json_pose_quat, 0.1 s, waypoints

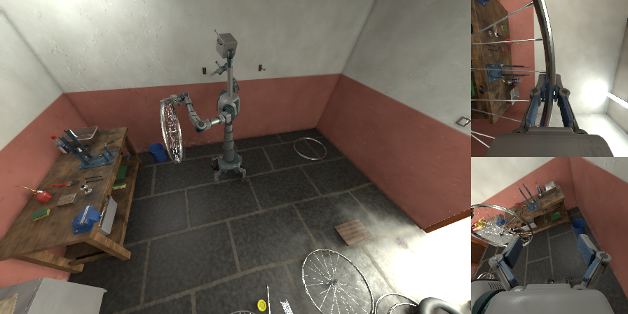R 154 -432 1450, 93 14 -35, 0 -93 -37, 96. L 628 247 1457, 91 41 0, 1 -1 100, 12. Base. Camera 252 1652 2141, -15 -68 -71, -98 18 3
{"right": {"position": [0.154, -0.432, 1.450], "rotation": [0.155, -0.814, 0.104, -0.550], "gripper": 0.096}, "left": {"position": [0.628, 0.247, 1.457], "rotation": [0.379, 0.387, 0.593, 0.596], "gripper": 0.012}, "base": [0.000, 0.000, 0.000]}

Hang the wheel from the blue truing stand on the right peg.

{"right": {"position": [0.151, -0.434, 1.450], "rotation": [0.156, -0.813, 0.104, -0.551]}, "left": {"position": [0.625, 0.245, 1.461], "rotation": [0.382, 0.388, 0.588, 0.598], "gripper": 0.000}, "base": [-0.058, -0.024, -0.071]}
